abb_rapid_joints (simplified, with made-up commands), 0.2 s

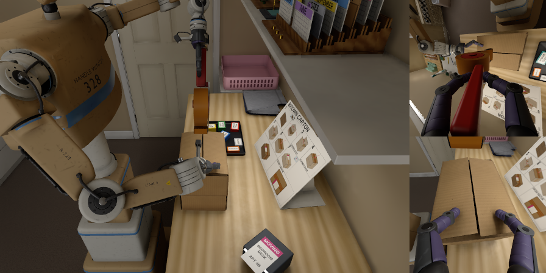R joints 35 25 -45 77 -58 -4 115, 413 -51 224, 13 79 -60, 99 -15 1, 68, tips 0 -43 146, 0 42 146. L joints 102 36 -79 98 -75 25 73, 403 112 503, 0 -55 -84, -1 84 -55, 15, tips 0 16 145, 0 -16 146. Torso joints 725. Base. Camera 432 -759 872, -1 80 -60, 100 0 -2
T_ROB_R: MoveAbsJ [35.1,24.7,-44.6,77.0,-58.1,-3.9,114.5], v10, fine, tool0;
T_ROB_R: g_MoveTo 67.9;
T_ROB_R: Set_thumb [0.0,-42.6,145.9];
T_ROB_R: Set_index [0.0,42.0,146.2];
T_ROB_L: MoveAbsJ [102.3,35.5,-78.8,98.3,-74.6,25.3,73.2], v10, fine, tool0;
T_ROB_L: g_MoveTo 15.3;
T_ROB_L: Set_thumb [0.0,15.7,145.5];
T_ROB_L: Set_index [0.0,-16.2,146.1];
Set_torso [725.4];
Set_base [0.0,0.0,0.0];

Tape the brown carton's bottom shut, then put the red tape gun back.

T_ROB_R: MoveAbsJ [34.7,24.2,-45.3,75.2,-57.2,-4.0,113.1], v60, fine, tool0;
T_ROB_R: g_MoveTo 70.4;
T_ROB_R: Set_thumb [0.0,-43.7,146.1];
T_ROB_R: Set_index [0.0,43.0,146.6];
T_ROB_L: MoveAbsJ [102.2,36.0,-79.0,98.4,-73.9,25.5,73.1], v10, fine, tool0;
T_ROB_L: g_MoveTo 0.7;
T_ROB_L: Set_thumb [0.0,-9.9,132.5];
T_ROB_L: Set_index [0.0,21.4,122.6];
Set_base [0.0,-0.1,0.0];
